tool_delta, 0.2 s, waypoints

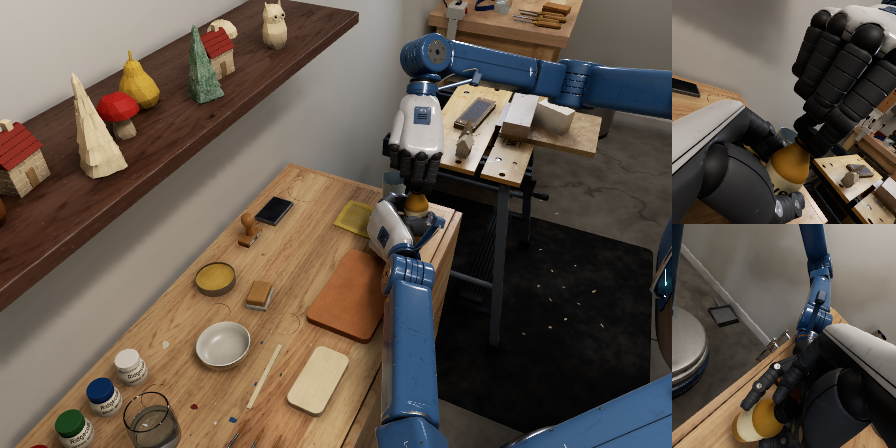R 194 689 918, 0 100 -2, -13 -2 -99, 0, tips -10 54 168, 27 75 172, 9 64 89, -15 60 79, -31 59 72. L 193 760 918, 59 35 72, 75 9 -66, 42, tips 23 -39 175, 30 -103 179, 6 -103 179, -18 -99 172, -40 -98 155. Camera 835, 0 66 75, 100 0 0

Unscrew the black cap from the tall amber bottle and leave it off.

R499498500502499494501t533533491i502475489m500500499r500500500l500501500 L499504502500500502485t492456482i499535489m501519493r501509498l500499500
